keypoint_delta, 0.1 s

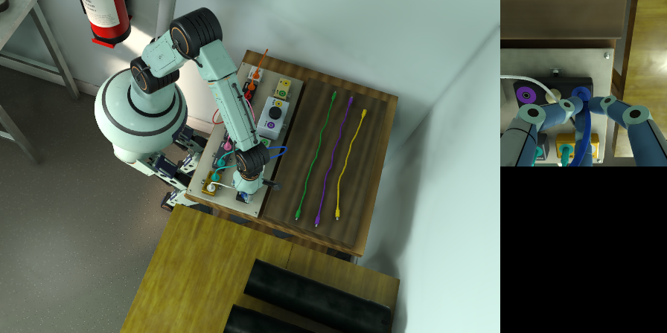R 89 1336 541, 0 100 0, -75 0 -66, 5, tips 0 -10 146, 10 9 147, -8 4 146. Base. Camera 2196, 7 90 43, 100 -8 0

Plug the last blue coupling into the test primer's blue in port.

R499506501496500496504500503t500500500i494488498m507500499 B500500500
